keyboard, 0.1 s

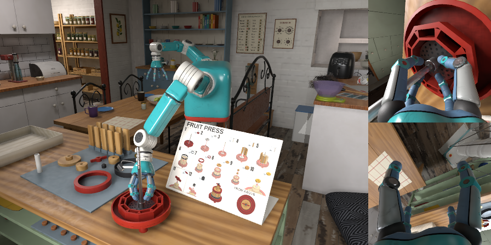R -192 314 1952, 0 100 0, -16 0 -99, 126, tips 0 -73 123, 72 0 123, 0 72 123, -72 0 123. L -153 564 856, -2 80 -60, -66 44 61, 42, tips 0 30 124, 25 0 123, 0 -25 123, -26 0 123. Base. Camera 632, 0 31 95, 100 0 0

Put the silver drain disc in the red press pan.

L> r14 w9 x8 thumb 0 -4 -3 index -6 0 -2 middle 0 6 -3 ring 10 0 -3
